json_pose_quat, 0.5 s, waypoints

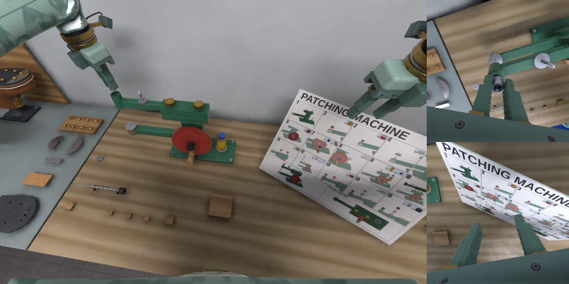R 428 -337 323, 20 1 -98, 0 -100 -1, 49. L 601 304 277, 7 -6 -100, -62 -79 1, 17. Base. Head 0 52. Camera 129 0 602, 61 0 -79, 0 -100 0
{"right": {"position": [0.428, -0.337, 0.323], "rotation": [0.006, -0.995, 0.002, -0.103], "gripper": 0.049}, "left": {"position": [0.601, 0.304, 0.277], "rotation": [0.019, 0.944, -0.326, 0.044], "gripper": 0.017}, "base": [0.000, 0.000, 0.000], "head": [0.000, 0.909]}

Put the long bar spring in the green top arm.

{"right": {"position": [0.428, -0.336, 0.323]}, "left": {"position": [0.601, 0.306, 0.267], "rotation": [0.021, 0.944, -0.326, 0.051], "gripper": 0.000}}
